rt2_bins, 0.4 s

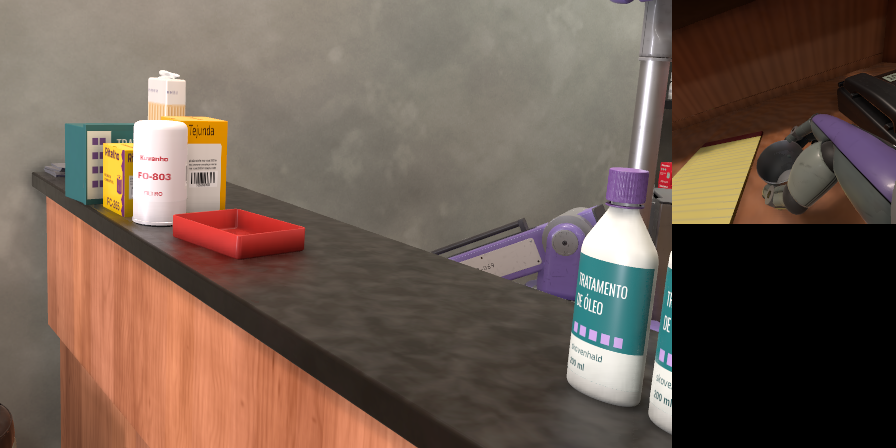R 548 69 841, -28 77 -57, 94 34 0, 50, tips 15 13 123, 21 81 123, 4 76 123, -13 73 119, -27 75 108. Camera 190 1822 1520, 21 -96 -19, -97 -22 5

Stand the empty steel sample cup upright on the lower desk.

0 128 128 120 129 128 128 157 128 128 128 128 128 128 128 128 128 128 128 128 128 128 128
